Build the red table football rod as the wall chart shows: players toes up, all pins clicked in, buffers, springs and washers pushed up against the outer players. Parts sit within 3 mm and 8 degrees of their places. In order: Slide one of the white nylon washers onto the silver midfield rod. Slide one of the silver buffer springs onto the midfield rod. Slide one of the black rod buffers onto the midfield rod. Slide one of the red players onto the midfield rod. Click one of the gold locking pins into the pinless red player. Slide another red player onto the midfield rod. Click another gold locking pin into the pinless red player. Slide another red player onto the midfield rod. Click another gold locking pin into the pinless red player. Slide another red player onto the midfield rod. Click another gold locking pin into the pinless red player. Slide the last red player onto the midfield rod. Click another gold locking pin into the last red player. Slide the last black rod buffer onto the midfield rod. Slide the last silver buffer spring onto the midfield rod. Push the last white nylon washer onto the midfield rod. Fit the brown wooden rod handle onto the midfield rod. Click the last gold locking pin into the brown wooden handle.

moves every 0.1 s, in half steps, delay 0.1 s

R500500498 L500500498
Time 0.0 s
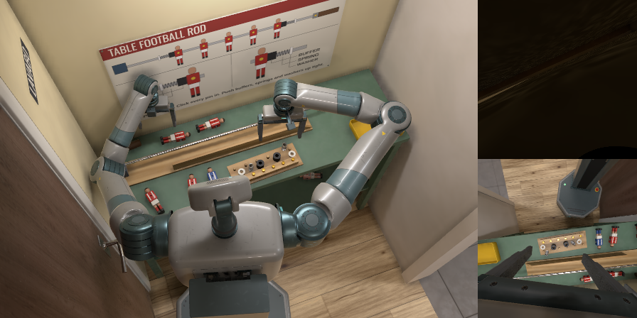C562 R537871468500600500400500492128e619816451 L417917508500600500600500508128e384880436

hold
R498502498
R494504496500500502500
R490508494498498504500
R484510491498498506500
R481514489496498506500e496520506
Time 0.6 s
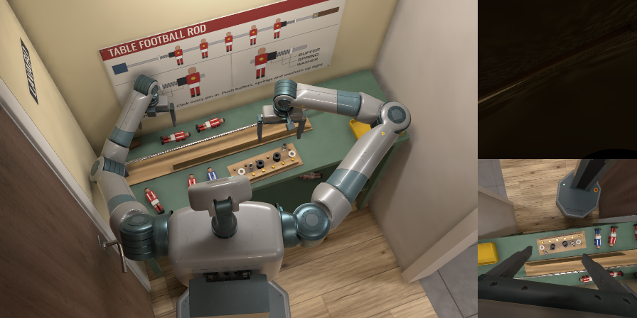C562 R536872468499600499400499492128e619817451 L417917508500600500600500508128e384880436

R477518487496498508500e492532508
R473522487496498510500
R467524484495498512500
R463528480493496514500e492542508 Le502498502
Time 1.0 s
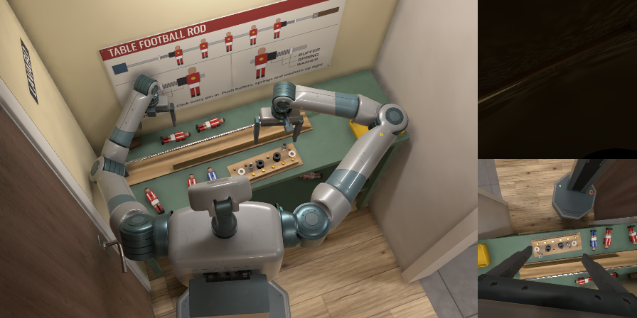C562 R532875467495600497401494491128e618821452 L417917508500600500600500508128e384880436

R459530478491496514500e492550508
R455532476491496516500e488556507
R451534474489498517500e488560505
R447532469489498519500e488562503
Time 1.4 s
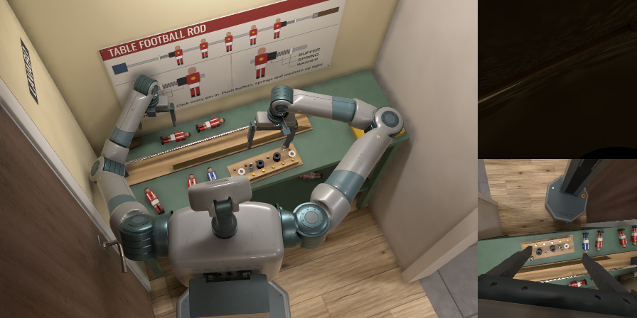C562 R526879463487599492402486489128e616828453 L417917508500600500600500508128e384880436

R444534465489498521500e492564500
R442534463489498523500e488570497
R440534463487498525500e488578493
R438534461485500527500e489582489
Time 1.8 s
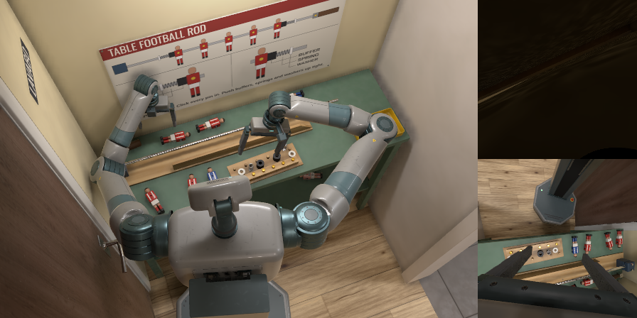C562 R517885458476596486404474490128e614838454 L417917508500600500600500508128e384880436

R436532459485502527500e487584487
R434528455485502529500e485588483
R432526453483504529500e485592479
R434524453482504531500e487596471
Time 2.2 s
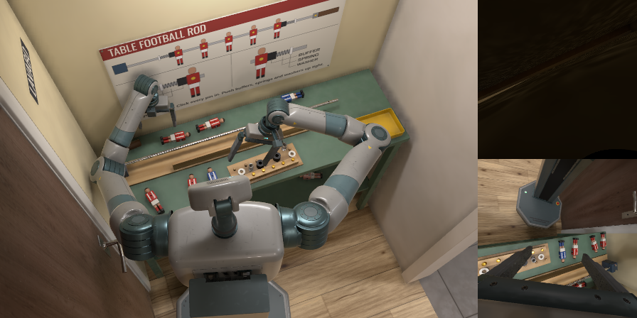C562 R505890451460588477410457494128e612854451 L417917508500600500600500508128e384880436

R434520453480506531500e488596467
R436518453480508533500e488598459
R436514455480510533500e486600453
R440510457480512533500e489600445
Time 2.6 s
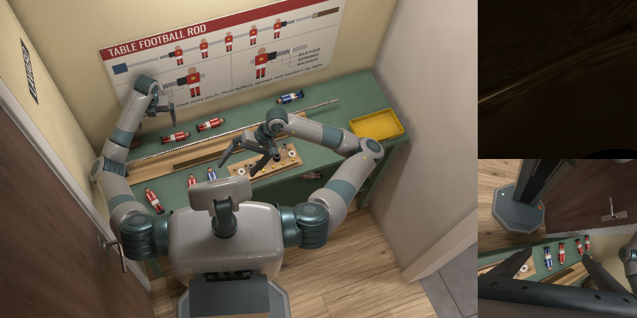C562 R494893444444577469419442502128e610870445 L417917508500600500600500508128e384880436

R442506459478512533500e487600441
R446504461478514535500e487598433
R450502465478516535500e488596427
R453500470478520533500e490594419
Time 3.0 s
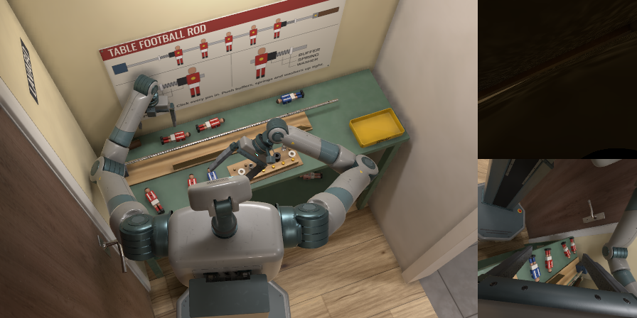C562 R485894438429561466431429516128e607886436 L417917508500600500600500508128e384880436

R459498472476522533500e486590413
R463498476476522531500e488586409
R471498483476524531500e489580403
R475498487477526529500e489576399
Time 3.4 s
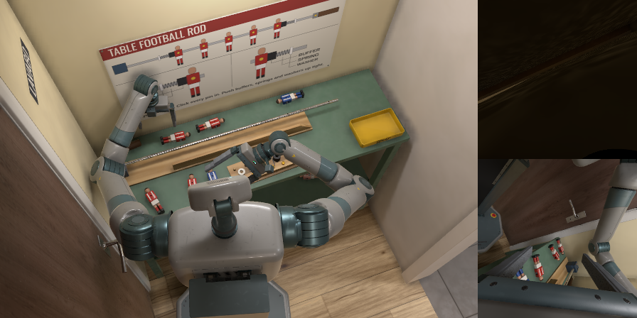C562 R480894435417546468445422531128e606896425 L417917508500600500600500508128e384880436

R480500491477528529500e489570393
R488500495477528527500e489564389
R494504500479530525500e490558385
R500506502479532523500e490552383
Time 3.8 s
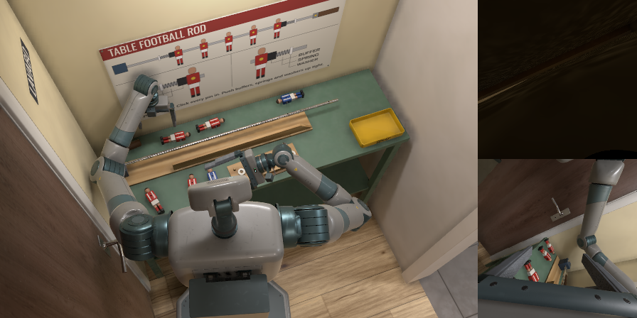C562 R477894434406526478466420550128e604910404 L417917508500600500600500508128e384880436

R508510504479532521500e492546381
R514512507477532519500e492538381
R520516507477532519500e492532381
R524520509479534517500e492524379
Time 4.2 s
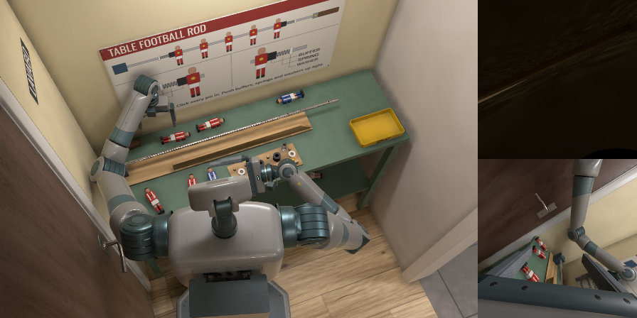C562 R478895435402515490482424562128e603916390 L417917508500600500600500508128e384880436

R528524509479534515500e492518381
R532526510481534511500e492512383
R538528508482532509500e492506387
R542530506482532507500e493500390
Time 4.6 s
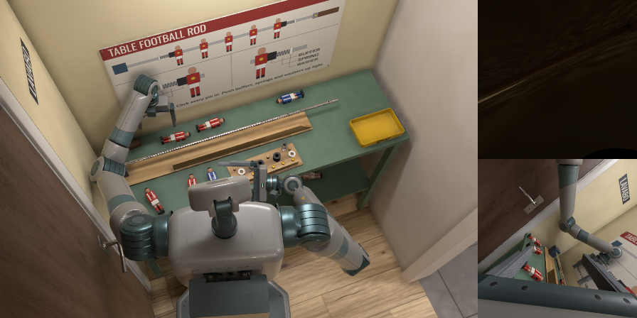C562 R482899436400507507501431572128e602919371 L417917508500600500600500508128e384880436

R544532504482530507500e493496394
R544534502484530505500e493492398
R546536502484528505500e493488404
R548534500486528503500e495486408
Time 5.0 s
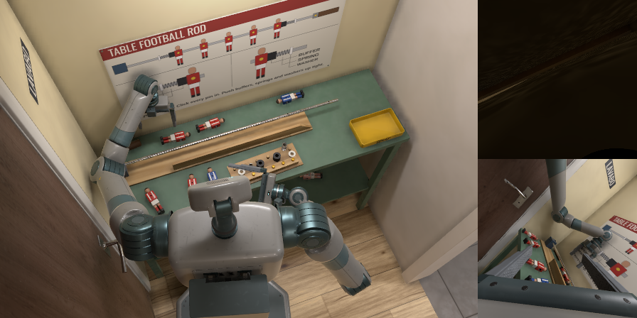C562 R490905437403504525517439578128e601918350 L417917508500600500600500508128e384880436

R548534498486526501500e494482414
R546534494488526501500
R544532494488524499500
R544532492488522499500
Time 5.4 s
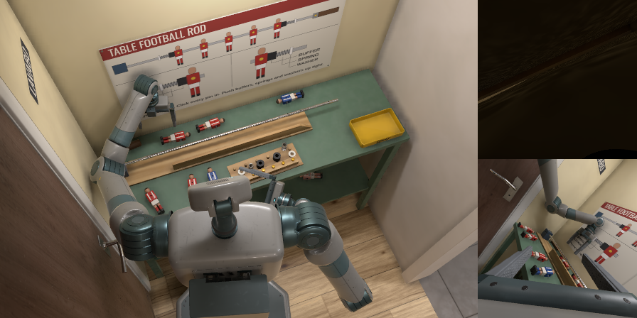C562 R497909437407506537528445579128e600916340 L417917508500600500600500508128e384880436

R542528492490520500500
R538526492490518500500e495482444
R534524492492516498500e492484450
R532520492492514498500e492484456
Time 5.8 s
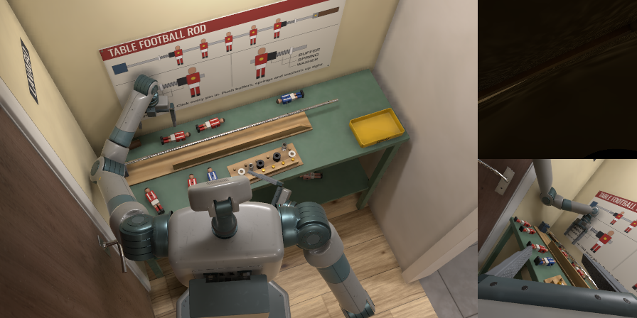C562 R504914436412508546536449578128e600912330 L417917508500600500600500508128e384880436

R528518491494512498500
R524516493496510498500
R518514493496508498500
R514510493
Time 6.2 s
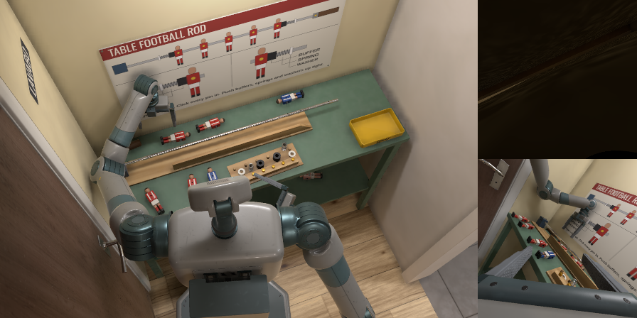C562 R508917435415511552541452577128e599909322 L417917508500600500600500508128e384880436

R510506495498504500500
hold
hold
hold
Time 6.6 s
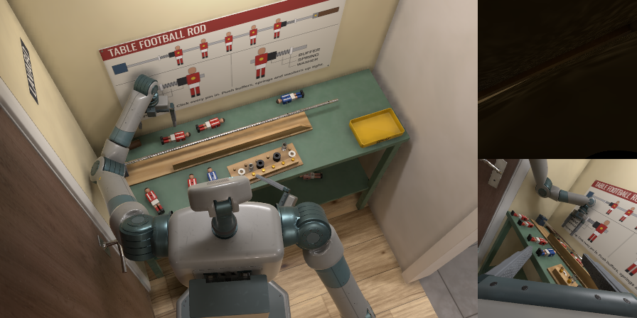C562 R510918435416512553542452577128e599909321 L417917508500600500600500508128e384880436

hold
hold
hold
R500500496
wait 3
B500499500
B501494499
B502486497
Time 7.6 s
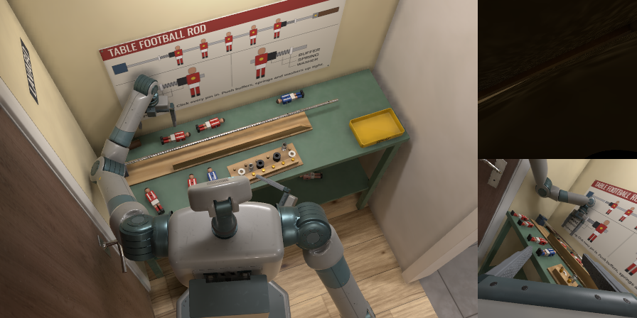C562 R510918435416512553542452577128e599908320 L417917508500600500600500508128e384880436

B503477496
B504469494
B505462493
B506455492
